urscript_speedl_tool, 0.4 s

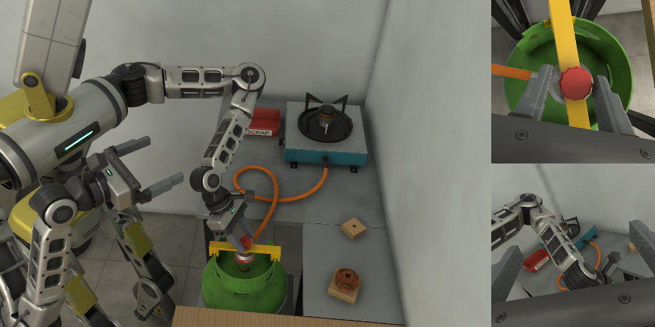R -162 587 637, 77 7 64, 63 10 -77, 110. L 9 934 701, 47 85 -23, -44 0 -90, 42. Base. Camera 1017, 1 68 73, 100 -1 0

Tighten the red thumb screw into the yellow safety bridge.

speedl(in_tool([0.000, 0.000, 0.000, 0.00, 0.00, 0.00]), a=5) # right
rq_move(0) # right
speedl(in_tool([0.001, 0.001, 0.005, 0.00, -0.66, 0.00]), a=5) # left
rq_move(157) # left
set_base([0.000, 0.000, 0.000])
